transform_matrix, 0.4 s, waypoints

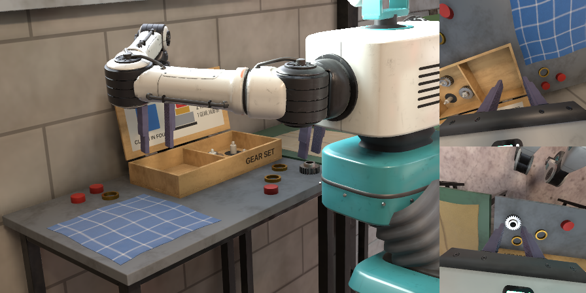R 387 -109 56, 17 3 -98, -18 98 0, 46. L 558 232 109, 10 0 -100, 0 100 0, 56. Base. Camera -669 920 486, 78 -56 -27, -59 -81 -5
right matrix: -0.969 -0.179 0.173 0.387 -0.175 0.984 0.033 -0.109 -0.176 0.002 -0.984 0.056; gripper: 0.046
left matrix: -0.995 -0.001 0.100 0.558 -0.001 1.000 0.000 0.232 -0.100 0.000 -0.995 0.109; gripper: 0.056
base: 0.000 0.000 0.000

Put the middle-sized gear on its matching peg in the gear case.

right matrix: -0.968 -0.178 0.174 0.387 -0.175 0.984 0.032 -0.109 -0.177 0.001 -0.984 0.056
left matrix: -0.996 -0.001 0.092 0.544 -0.001 1.000 0.002 0.283 -0.092 0.002 -0.996 0.103
